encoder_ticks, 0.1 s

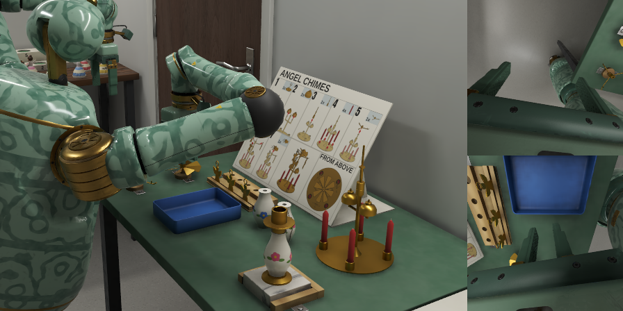R joints 123 24 -84 118 -110 116 135, 416 -58 126, 0 -1 -100, -98 -20 0, 26. L joints 27 134 4 121 164 -96 54, 390 366 202, 0 0 -100, 0 -100 0, 110. Torso joints 164. Base. Camera -239 -1266 636, 51 79 -35, 84 -54 1
3453,2324,1091,3388,794,3371,3581,26,2359,3569,2089,3425,3912,951,2661,110,164,0,0,2048

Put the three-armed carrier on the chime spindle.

3437,2219,1109,3354,788,3364,3675,26,2359,3568,2088,3425,3913,951,2660,110,164,0,0,2048
